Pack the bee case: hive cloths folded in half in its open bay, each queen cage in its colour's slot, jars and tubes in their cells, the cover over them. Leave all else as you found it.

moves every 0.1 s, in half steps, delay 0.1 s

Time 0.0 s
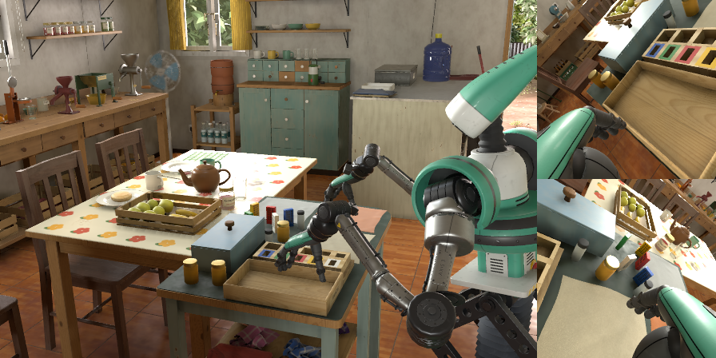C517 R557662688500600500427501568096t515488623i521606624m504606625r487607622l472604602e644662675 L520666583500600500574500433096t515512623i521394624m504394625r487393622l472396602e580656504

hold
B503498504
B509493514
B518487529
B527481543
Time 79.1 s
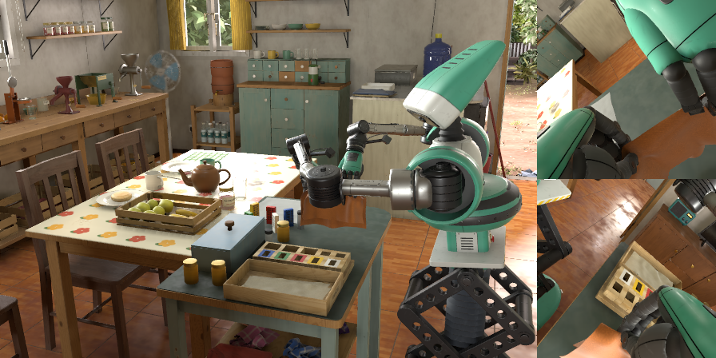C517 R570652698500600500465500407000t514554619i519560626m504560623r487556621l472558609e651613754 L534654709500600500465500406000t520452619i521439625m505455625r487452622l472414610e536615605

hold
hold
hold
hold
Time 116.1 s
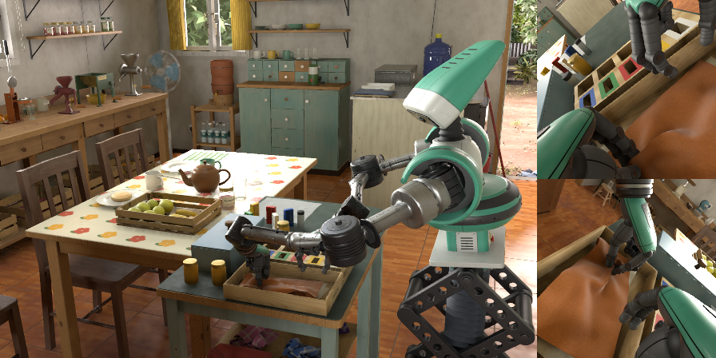C517 R530685624495600502405495530046t515516624i524578625m506578625r490540566l478539560e580633699 L490692622500600500465500406000t515464626i524448626m507449627r490460566l478461560e541630548

Lt501480493i497508496m498511494r500500498l501500499
Lt503467485i495514493m497517490r500500497l501500497
Lt505459478i494519491m496521487
Lr500500497l501500497
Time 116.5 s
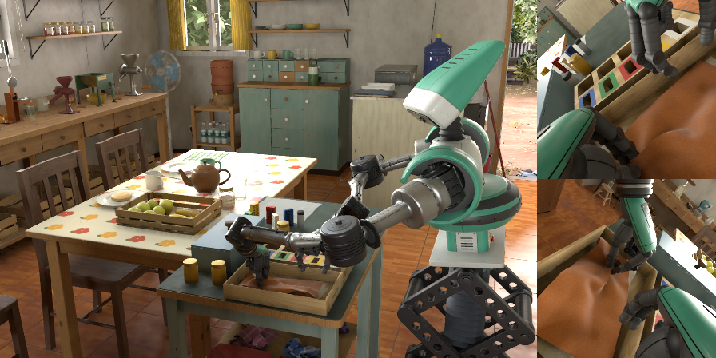C517 R530685624495600502405495530046t515516624i524578625m506578625r490540566l478539560e580633699 L490692621500600500465500406000t515463626i521449625m507450627r490460564l479461558e541630548

Li497519491r500500497l501500497
hold
Lr500500497l500500498
Ll500500498
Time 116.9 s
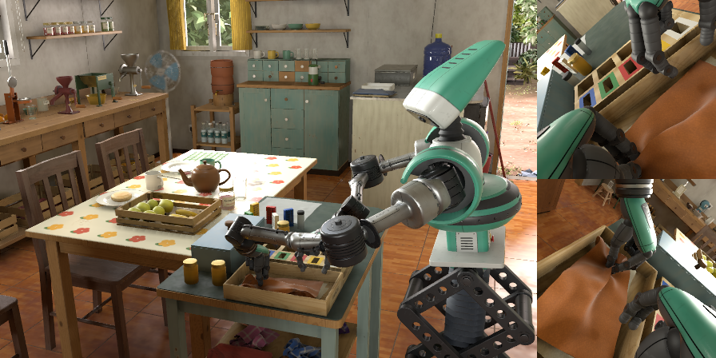C517 R530685624495600502405495530046t515516624i524578625m506578625r490540566l478539560e580633699 L490692621500600500465500406000t516462625i524450625m507452626r490460561l479461555e541630548

Lr500499497l500500498
Ll500499498
Lr500499498
L502498499r500499498l500499499
L502492499l500499499
L500486500r499499499
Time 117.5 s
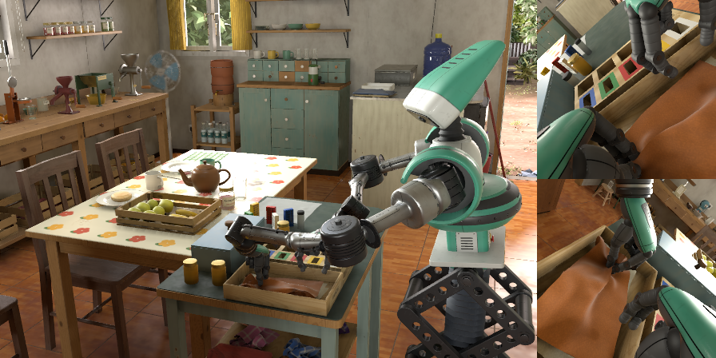C517 R530685624495600502405495530046t515516624i524578625m506578625r490540566l478539560e580633699 L490692621500600500465500406000t516462625i524450625m507453626r490459557l479460552e541630548

L500482500r499499499l500499499
L502478499r499498499
L502476499
L503476501
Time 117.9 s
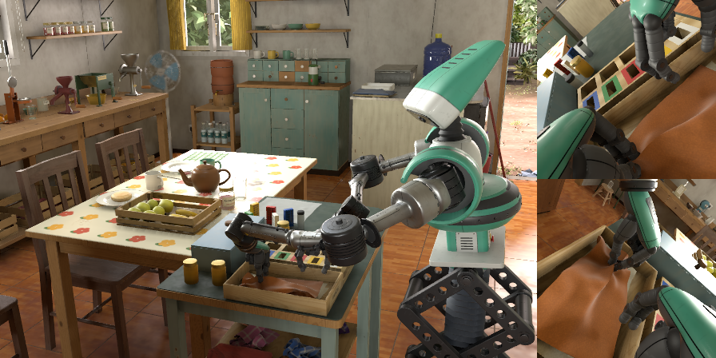C517 R530685624495600502405495530046t515516624i524578625m506578625r490540566l478539560e580633699 L490688621500600500465500406000t516462625i524450625m507453626r490457556l478458551e541628547

L504476500
L505474502
L508472503
L508474503
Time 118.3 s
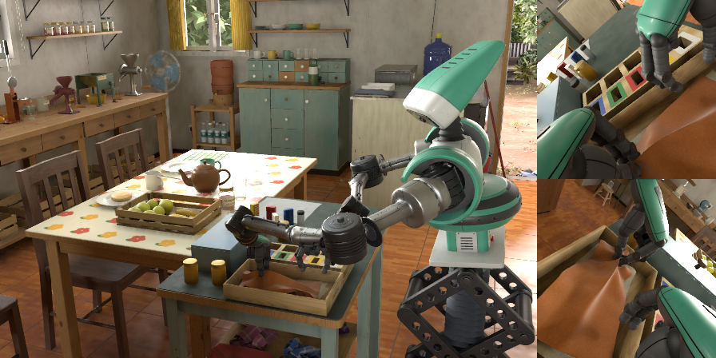C517 R530685624495600502405495530046t515516624i524578625m506578625r490540566l478539560e580633699 L491683622500600500465500406000t516462625i524450625m507453626r489457556l478458551e541627545

L508476503
L505482502
L503490501
hold
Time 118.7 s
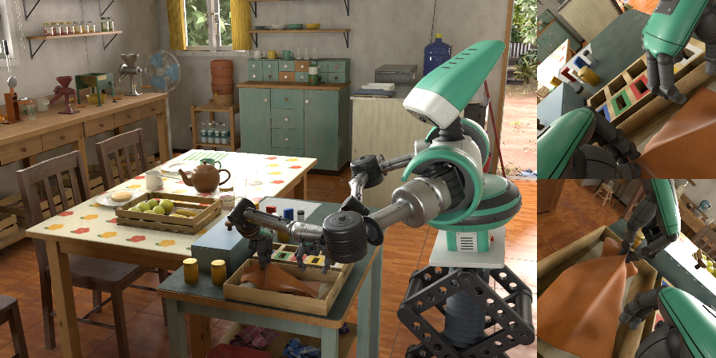C517 R530685624495600502405495530046t515516624i524578625m506578625r490540566l478539560e580633699 L492679622500600500465500406000t516462625i524450625m507453626r489457556l478458551e542626545

hold
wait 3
R500498500500498500500
R503494496500490500500
R506488495500480500500t500499500i500501500m500501500 L500498500
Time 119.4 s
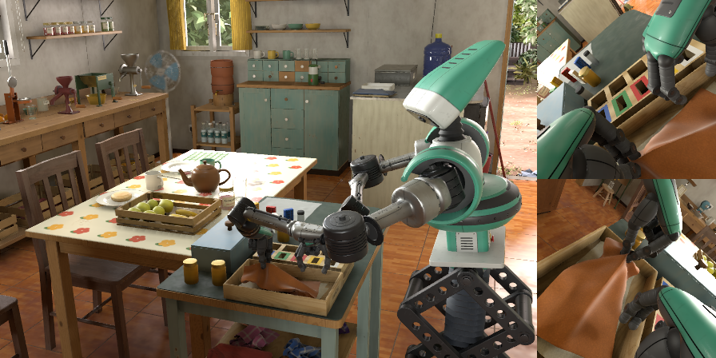C517 R530684624495600501404495527046t515516624i524578625m506578625r490540566l478539560e580633699 L492679622500600500465500406000t516462625i524450625m507453626r489457556l478458551e542626545

R507484492501474497500 L500496500
R505484493501472497500
R505484491499470498500 L501496502
R505486491499468498500t500499500m500501500 L500496500
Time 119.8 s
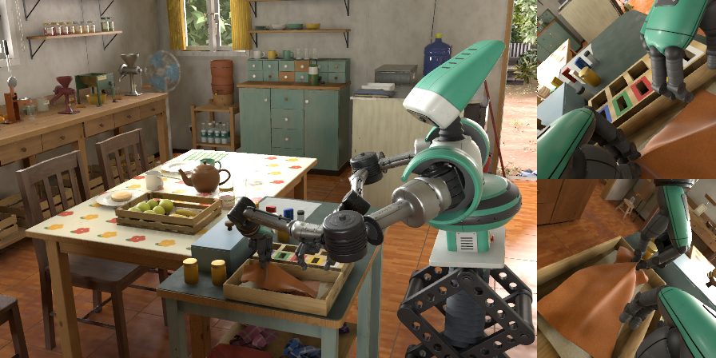C517 R531681622496600501400496508048t515515624i524578625m506578625r490540566l478539560e580631703 L492678622500600500465500406000t516462625i524450625m507453626r489457556l478458551e542626545

R505488491501466497500 Le499490498
R504488489501466497500i500501500 L502496499
R502488490499466498500e502482519
R499490489499466498500t500499500 L502496499
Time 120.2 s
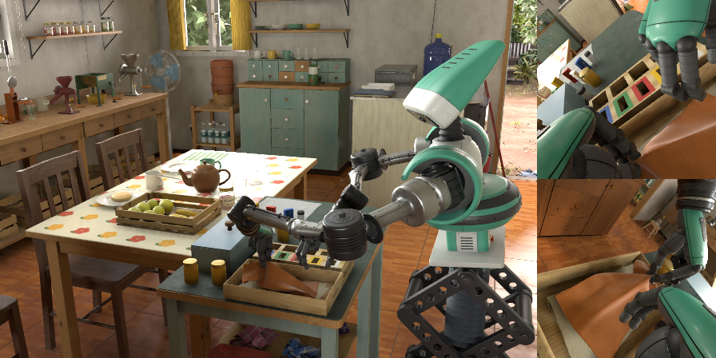C517 R532679620498600500401498484049t515515624i524579625m506579625r490540566l478539560e581628707 L492677622500600500465500406000t516462625i524450625m507453626r489457556l478458551e541624544

R498492492501464497500 L500496500
R497494490501464497500i500501500m500501500 L500494500
R497494490499464498500
R496496491499464498500 L501494502
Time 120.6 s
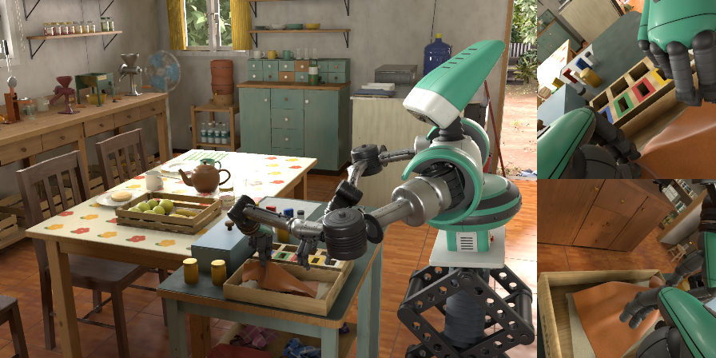C517 R531677618499600500409499459051t515514624i524580625m506580625r490540566l478539560e581626710 L492677622500600500465500406000t516462625i524450625m507453626r489457556l478458551e541624544

R496498491499464498500
R494500492499464498500 L500494500
R491502491500464500500e496490502 L500496500
R491502491500464500500 L500494500
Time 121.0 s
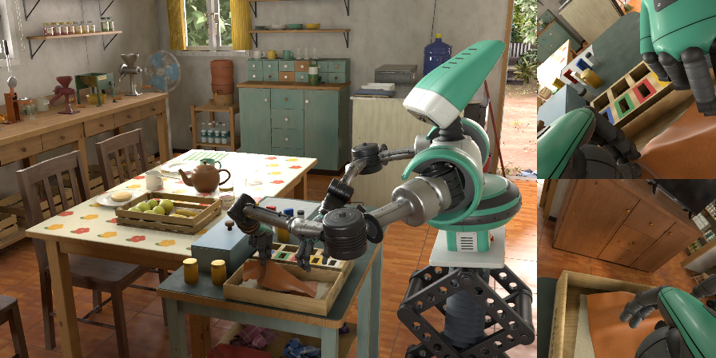C517 R530677616500600500422500437051t515514624i524580625m506580625r490540566l478539560e581624711 L492676622500600500465500406000t516462625i524450625m507453626r489457556l478458551e541624544

R490504489500466500500 L500494500
R490506489500466500500 L500492500
R490510489500466500500 L503494501
R488510490500468500500
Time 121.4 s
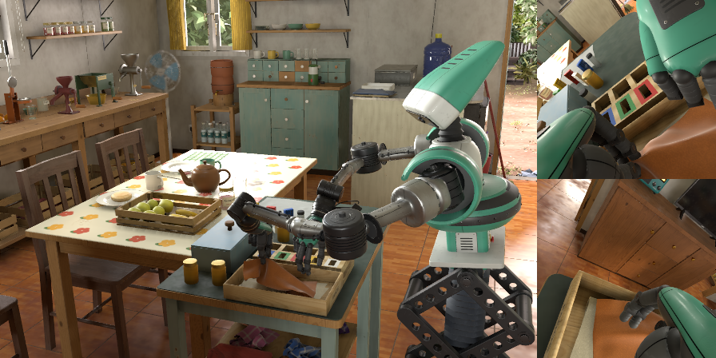C517 R528679614500600500440500420051t515514624i524580625m506580625r490540566l478539560e581624709 L492675622500600500465500406000t516462625i524450625m507453626r489457556l478458551e541624544

R486510489500470500500 L500494500
R486512489500470500500
R487512491500472500500 L500494500
R488510493500474500500
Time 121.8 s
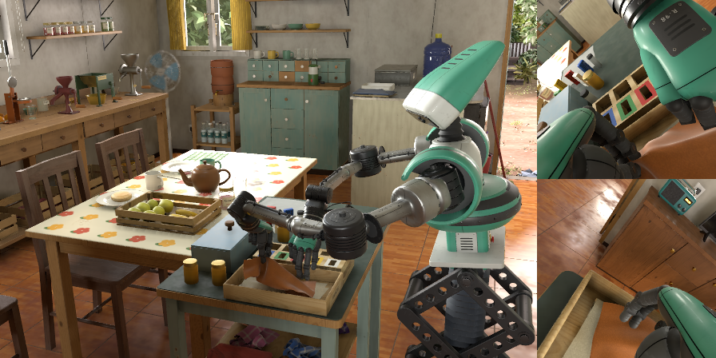C517 R525681612500600500458500409051t515514624i524580625m506580625r490540566l478539560e579627704 L492674622500600500465500406000t516462625i524450625m507453626r489457556l478458551e541624544

R491506495500484500500 L501496502
hold
L500498500
hold
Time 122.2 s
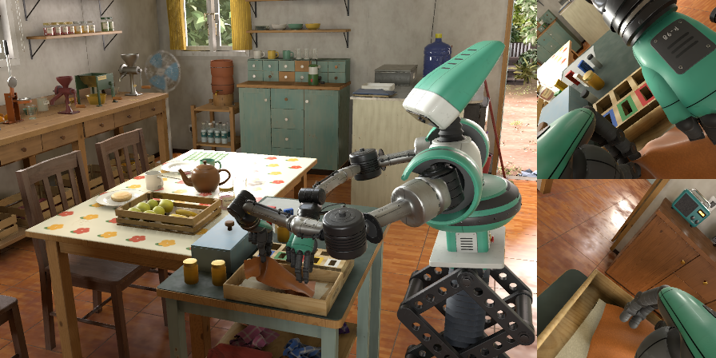C517 R524682611500600500465500406051t515514624i524580625m506580625r490540566l478539560e579628702 L492673622500600500465500406000t516462625i524450625m507453626r489457556l478458551e541624544

hold
hold
R494520501
R487538502
R486544502e502514486
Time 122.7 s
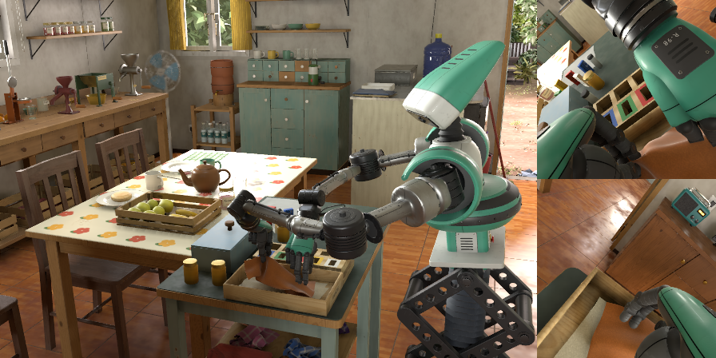C517 R523686611500600500465500406051t515514624i524580625m506580625r490540566l478539560e579630701 L492673622500600500465500406000t516462625i524450625m507453626r489457556l478458551e541624544

R487536502
R492526502
R498518501
R500508500
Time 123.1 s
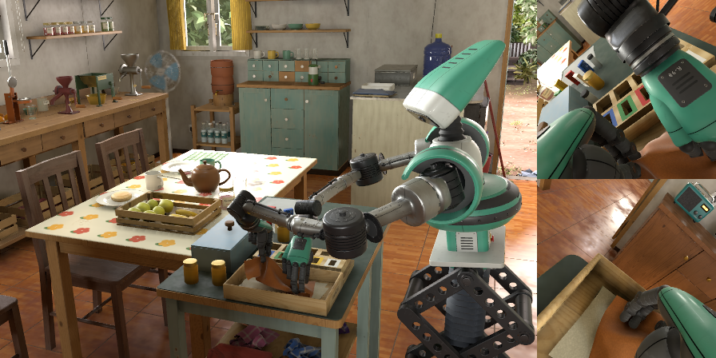C517 R521692612500600500465500406051t515514624i524580625m506580625r490540566l478539560e580632699 L492674622500600500465500406000t516462625i524450625m507453626r489457556l478458551e541623544

hold
hold
Rt500503500i500497500m500498500
Rt500505500i500495500m500495500
hold
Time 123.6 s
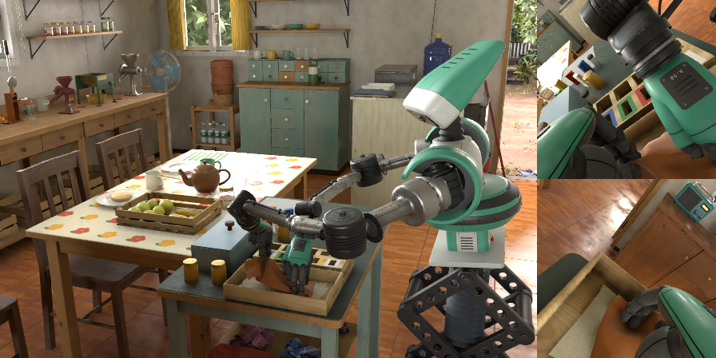C517 R521692612500600500465500406047t515516624i524578625m506578625r490540566l478539560e580632699 L492674622500600500465500406000t516462625i524450625m507453626r489457556l478458551e541623544

Rt500505500i500495500m500495500
Rt500504500i500495500m500496500
Rt500504500i500495500m500496500
Rt500504500i500495500m500496500
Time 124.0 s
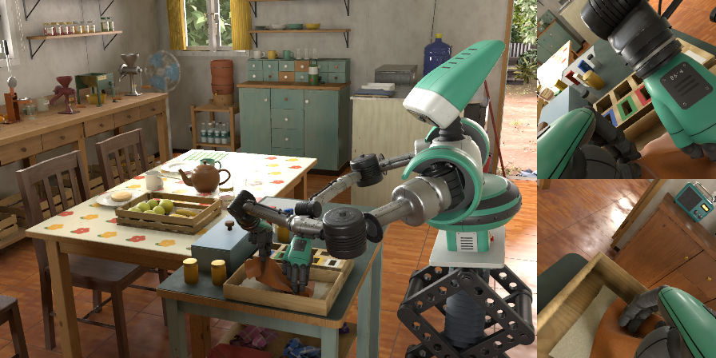C517 R521692612500600500465500406036t515521624i524571625m506572625r490540566l478539560e580632699 L492673622500600500465500406000t516462625i524450625m507453626r489457556l478458551e541623544

Rt500504500i500495500m500496500
Rt500504500i500495500m500496500
Rt500504500i500495500m500496500
Rt500505500i500495500m500496500
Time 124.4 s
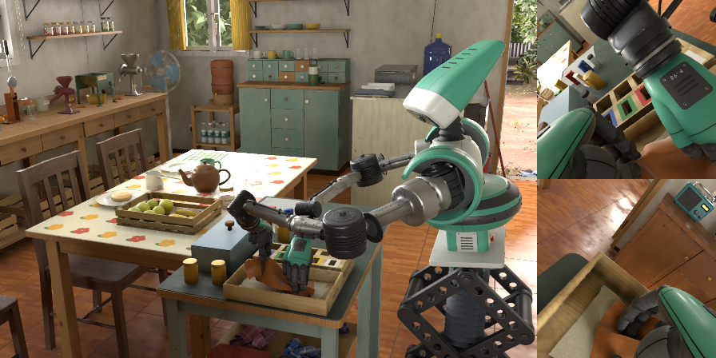C517 R521692612500600500465500406026t515525625i524566625m506568625r490540566l478539560e580632699 L492673622500600500465500406000t516462625i524450625m507453626r489457556l478458551e541623544

Rt500505500i500495500m500496500
Rt500505500i500495500m500496500
Rt500505500i500495500m500496500
Rt500505500i500494500m500495500
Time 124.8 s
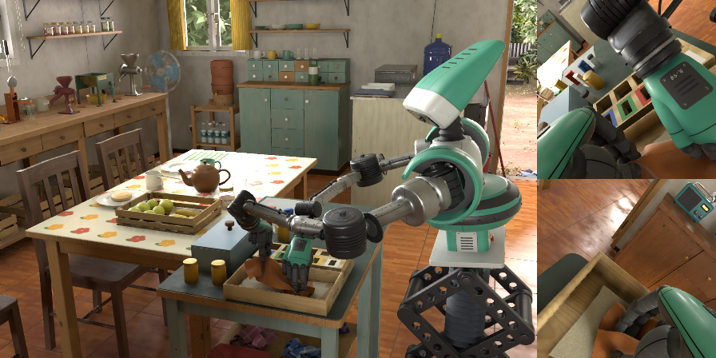C517 R521692612500600500465500406016t515530625i524560626m506563625r490540566l478539560e580632699 L492673622500600500465500406000t516462625i524450625m507453626r489457556l478458551e541623544

Rt500506500i500494500m500495500
Rt500506499i500494499m500495500
Rt500507499i500493499m500495500
Rt500507499i500494499m500495500
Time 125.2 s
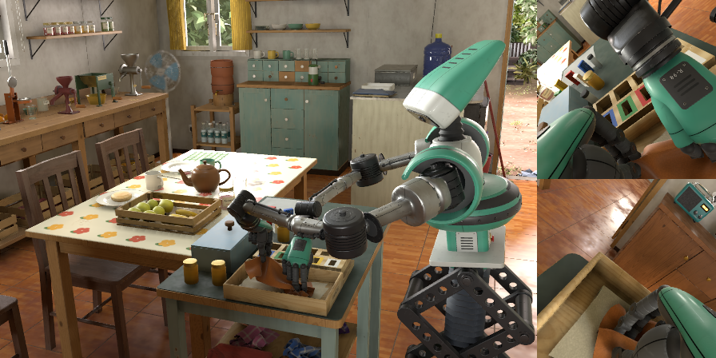C517 R521692612500600500465500406006t515535625i524554625m506558625r490540566l478539560e580632699 L492673622500600500465500406000t516462625i524450625m507453626r489457556l478458551e541623544

Ri499495500m500495500
Rt501506500i499495499m500494500
Rt501502500i499495499m500494500
Rm500493499
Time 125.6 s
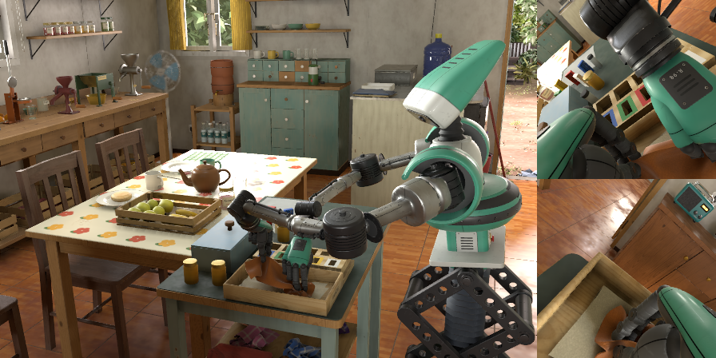C517 R521692612500600500465500406001t514535626i524550626m506554627r490540566l478539560e580632699 L492673622500600500465500406000t516462625i524450625m507453626r489457556l478458551e541623544

Rt501503499m500495499
Rt502520493i498494497m499492495r500500498l501500499
Rt504534486i496488494m498486491r500500497l501500497
Rt506543479i494483492m498481488
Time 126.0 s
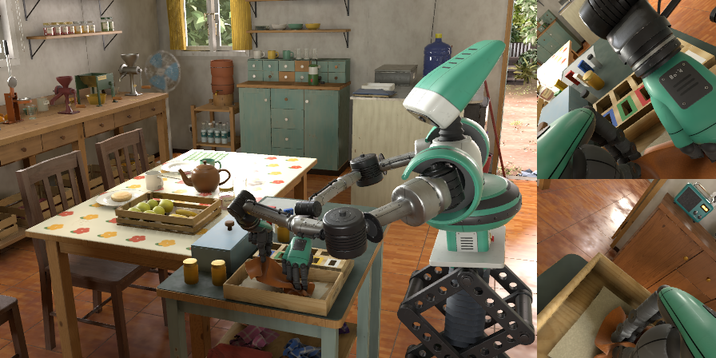C517 R521692612500600500465500406000t514536625i525548625m507553626r490540565l479539558e580632699 L492674622500600500465500406000t516462625i524450625m507453626r489457556l478458551e541623544

Rr500500497
Ri492485493r500500497l501501498
Ri493484492l501501498
Rr500500497l501501498
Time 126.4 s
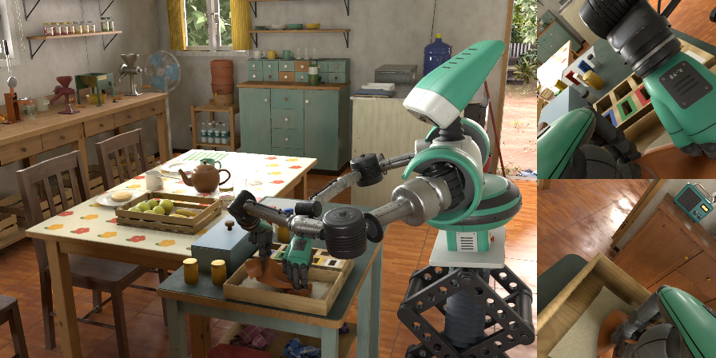C517 R521692612500600500465500406000t512540624i525547625m506552626r490540561l479540555e580632699 L492673622500600500465500406000t516462625i524450625m507453626r489457556l478458551e541623544

Ri493484492l500500498
Rr500501497l500500498
R500500500l500500498
R504486498r500501497l500501498 L500496500
R509470496 L500494500
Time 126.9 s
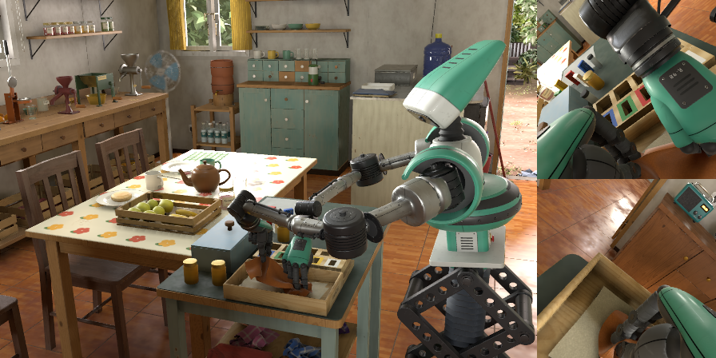C517 R521691611500600500465500406000t512540624i524548625m506552626r490541558l479540552e579632700 L492673622500600500465500406000t516462625i524450625m507453626r489457556l478458551e541623544

R512458497r500501498l500501499 L500490500
R512452497l500501499 L502488499
R510450497r500502499 L503486501
R509448500 L501484502
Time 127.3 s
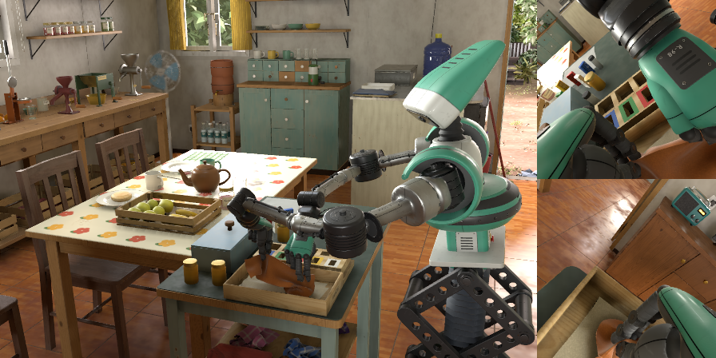C517 R523682611500600500465500406000t512540624i524548625m506552626r490542556l478542551e579628702 L493671622500600500465500406000t516462625i524450625m507453626r489457556l478458551e541623544

R510446502e494470512 L502480504
R509444505e497468512 L503476505
R510444506e497470512 L503474507
R510440506 L503468510
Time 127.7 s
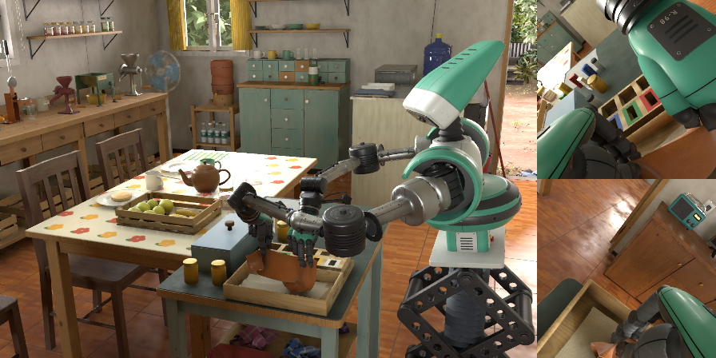C517 R525671612500600500465500406000t512540624i524548625m506552626r490543556l478542551e578621704 L493666623500600501465501406000t516462625i524450625m507453626r489457556l478458551e541621544

R512444507 L505470511
R512444510 L505464511
R513446514 L506464513
R514448515 L508460516
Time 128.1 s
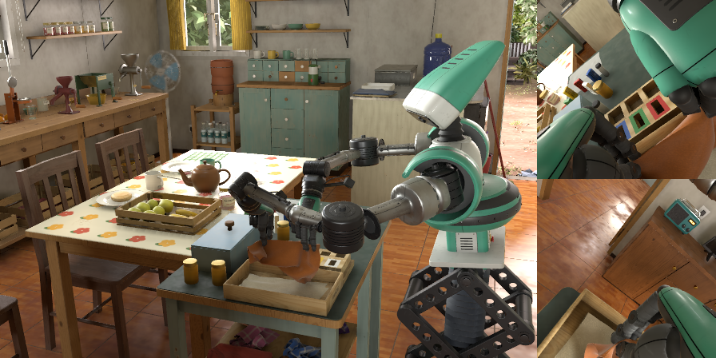C517 R527659613500600500465500406000t512540624i524548625m506552626r490543556l478542551e579617708 L494660626500600500465501406000t516462625i524450625m507453626r489457556l478458551e540620545

R516450519 L511458519498500501500
R515452522 L513456523
R516452523e509474522 L517456525e494482510
R518454527 L516456528e493480512
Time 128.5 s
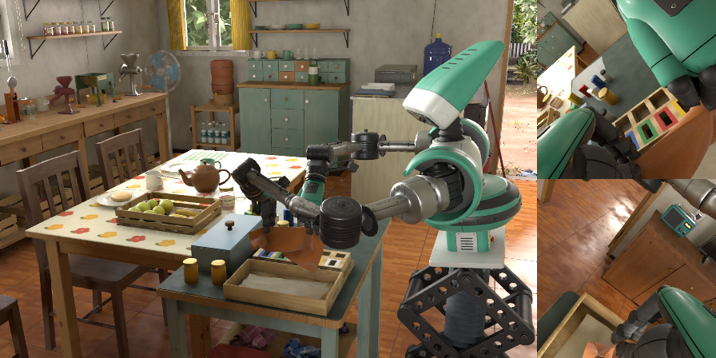C517 R530649618500600500465500406000t512540624i524548625m506552626r490543556l478542551e580612712 L496651630500600500465500406000t516462625i524450625m507453626r489457556l478458551e539617547

R520458528 L518456527
R518462529 L518456529
R518466527 L518456529
R515468526 L517460525
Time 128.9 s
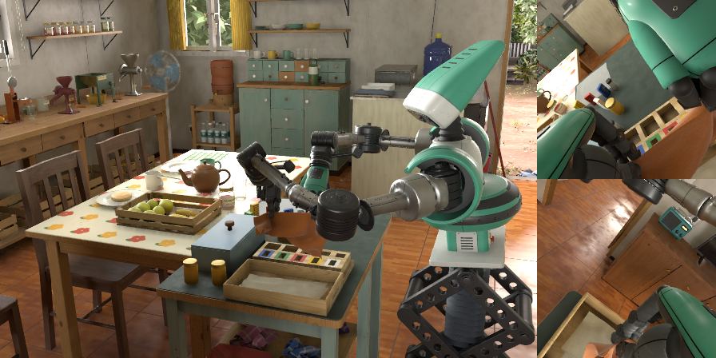C517 R534641624500600500465500406000t512540624i524548625m506552626r490543556l478542551e583609717 L500642636500600500465500406000t516462625i524450625m507453626r489457556l478458551e537614550

R510480515 L510474515
R505492506
hold
hold
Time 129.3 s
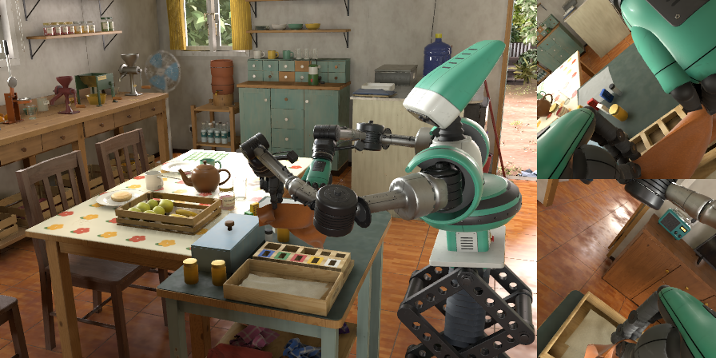C517 R535639626500600500465500406000t512540624i524548625m506552626r490543556l478542551e584608719 L501638638500600500465500406000t516462625i524450625m507453626r489457556l478458551e536613552

L500500500
hold
hold
hold
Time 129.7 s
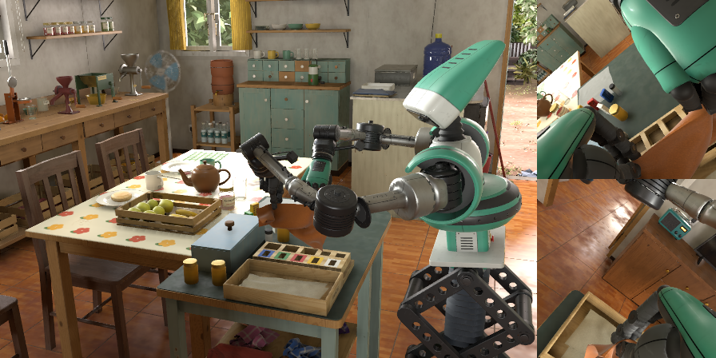C517 R535639626500600500465500406000t512540624i524548625m506552626r490543556l478542551e584608719 L501639638500600500465500406000t516462625i524450625m507453626r489457556l478458551e536613552

hold
hold
hold
hold
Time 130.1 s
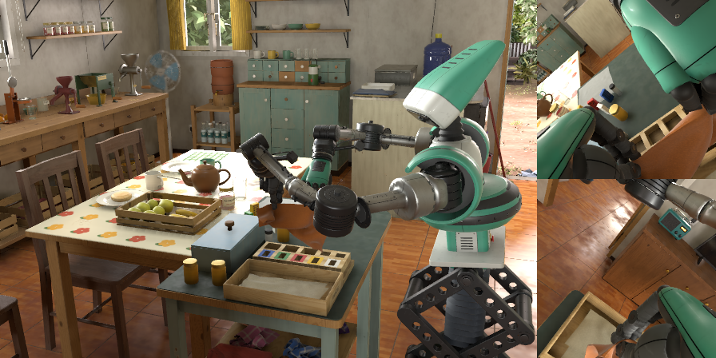C517 R535639626500600500465500406000t512540624i524548625m506552626r490543556l478542551e584608719 L501639638500600500465500406000t516462625i524450625m507453626r489457556l478458551e536613552

hold
R513500527 L515500526
R528500553 L529500555
R538500573 L538502573
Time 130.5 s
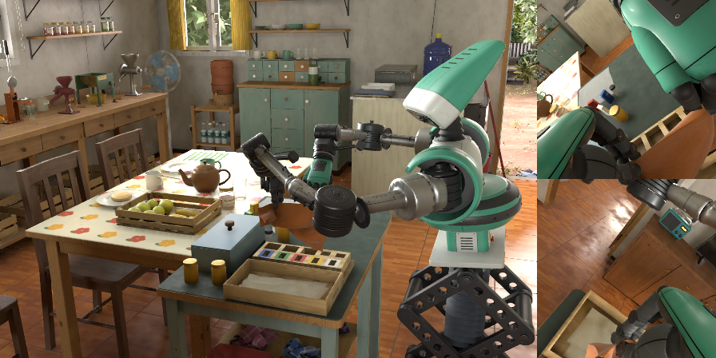C517 R538639630500600500465500406000t512540624i524548625m506552626r490543556l478542551e587609724 L504639643500600500465500406000t516462625i524450625m507453626r489457556l478458551e535613554

R538502575e549506561 L538502575e487494537
R538506573e553506559 L539504572
R538508573e558508556 L538506570
R538510573 L538510573
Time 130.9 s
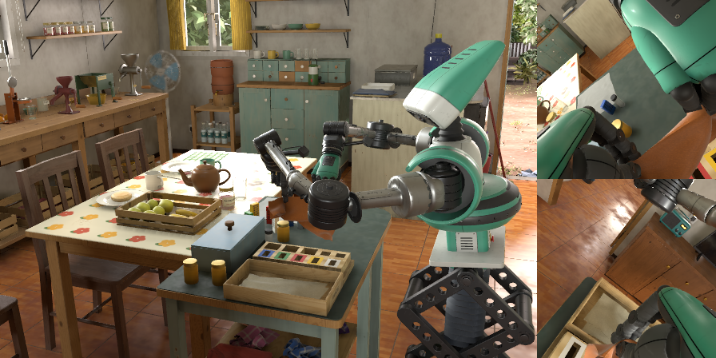C517 R545640646500600499465499406000t512540624i524548625m506552626r490543556l478542551e599611736 L512640658500600500465500406000t516462625i524450625m507453626r489457556l478458551e533612563

R538510575 L537510576
R538514575 L537514576
R537514576 L536516574
R537520576 L537520576
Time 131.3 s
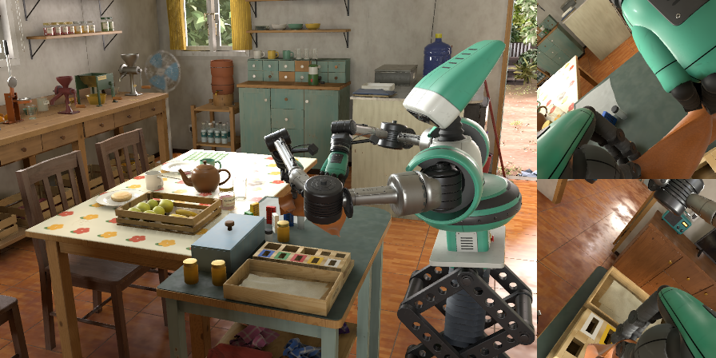C517 R553642661500600499465499406000t512540624i524548625m506552626r490543556l478542551e613614746 L519643674500600500465500406000t516462625i524450625m507453626r489457556l478458551e531613575

R537526577 L537526577e499502558
R539540581 L539540581e502506564
R540554583 L538552584e505514566
R536566578 L537564577
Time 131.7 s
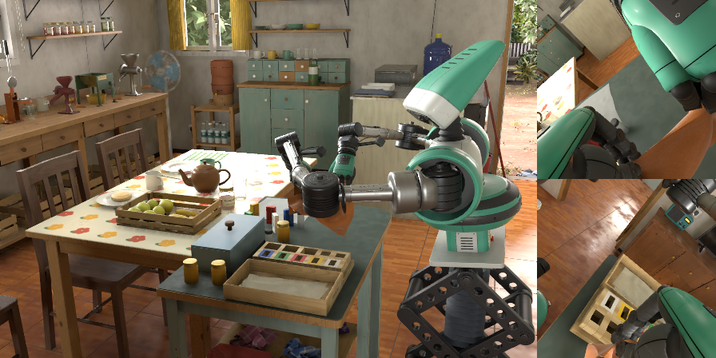C517 R561651678500600499464499407000t512540624i524548625m506552626r490543556l478542551e632617753 L527650691500600500465500406000t516462625i524450625m507453626r489457556l478458551e532615588

R530568567e576504510 L530570567
R521566548e553502503 L521566548
R513560527e531504500 L511562528
R506556513 L506556513
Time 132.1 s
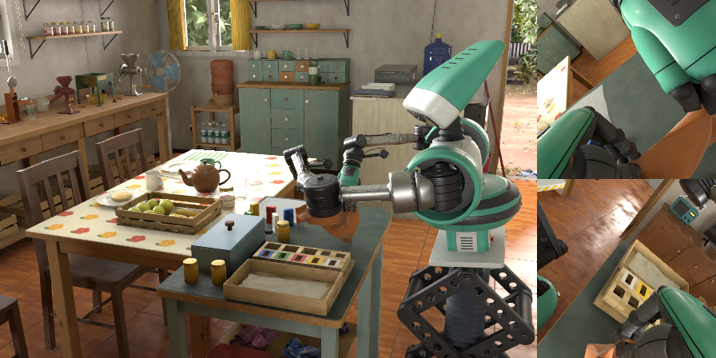C517 R566664689500600500465500406000t512540624i524548625m506552626r490543556l478542551e644618754 L532664702500600500465500406000t516462625i524450625m507453626r489457556l478458551e534620597

R503552505 L503554505
R502550504 L500548504
R501546502 L502544504
R501542502 L503542501
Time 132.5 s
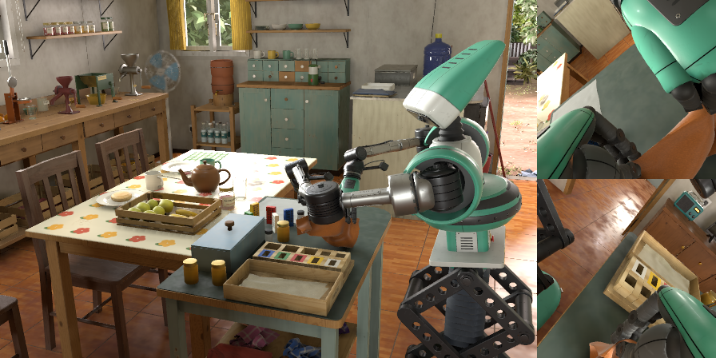C517 R567675690500600500464500407000t512540624i524548625m506552626r490543556l478542551e645621754 L533675703500600500465500406000t516462625i524450625m507453626r489457556l478458551e535625599

R500538500 L500538500
R499536498 L499536498
R499534498 L499534498
R500530496 L498532496
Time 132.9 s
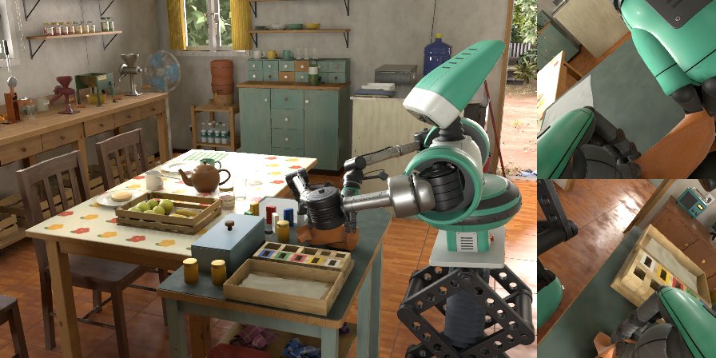C517 R567683690500600500465500407000t512540624i524548625m506552626r490543556l478542551e645623753 L533683702500600500465500406000t516462625i524450625m507453626r489457556l478458551e536629599

R500528496 L498530496
R499526494 L497526495e500506496
R497526495 L498526492
R497522493 L497522493
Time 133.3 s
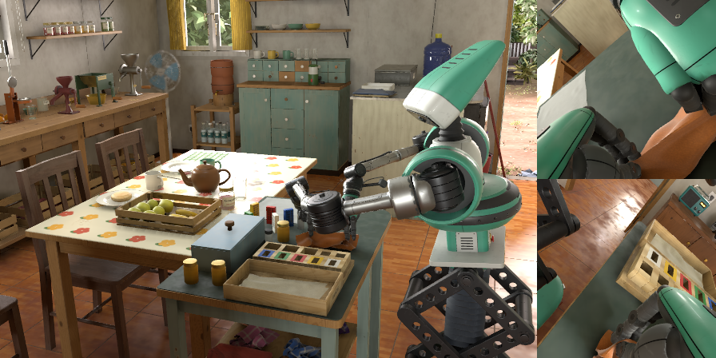C517 R566689689500600500465500406000t512540624i524548625m506552626r490543556l478542551e644626753 L532689701500600500465500406000t516462625i524450625m507453626r489457556l478458551e537631598

R498520492 L498520492
R498518492 L498516492
R498516492 L498514492
L497510495
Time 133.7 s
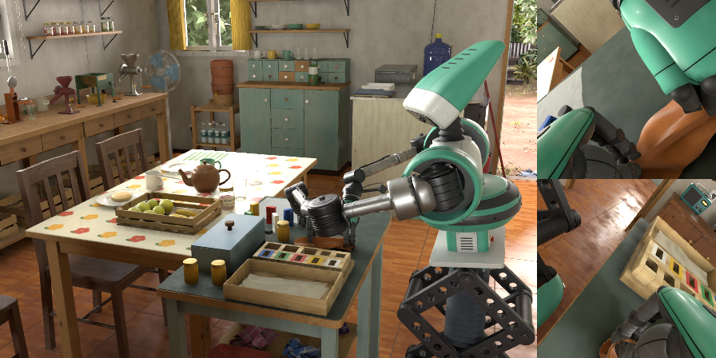C517 R566693687500600500465500406000t512540624i524548625m506552626r490543556l478542551e642628752 L532692700500600500465500406000t516462625i524450625m507453626r489457556l478458551e537633597

R499502498
hold
R500500500
L500500500
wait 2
Lt504461480
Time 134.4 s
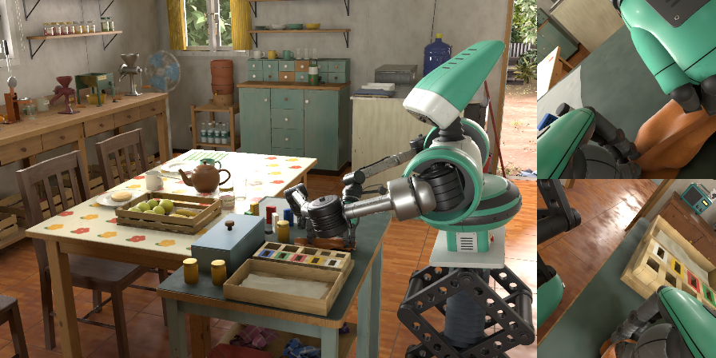C517 R566693687500600500465500407000t512540624i524548625m506552626r490543556l478542551e642628752 L531693700500600500465500406000t516462625i524450625m507453626r489457556l478458551e537633597

Rt506529487i496489495m499486492r499499502l500499501 Lt502470486i496512494m498511492r500501502l500501501
Rt504511496i498500499m500497497r500499503l501499503 Lt500487495i498501498m499500497r500501504l501502505
Rt503498499i499508500m500504499r500498508l501498507 Lt499500499i500494500m500491500r501502508l501502508
Rt502495500i498510500m498504499r500499505l500499505 Lt498503499i500493500m500491500r500501505
R500500500i499508499m499504499 Li500495500m500491501
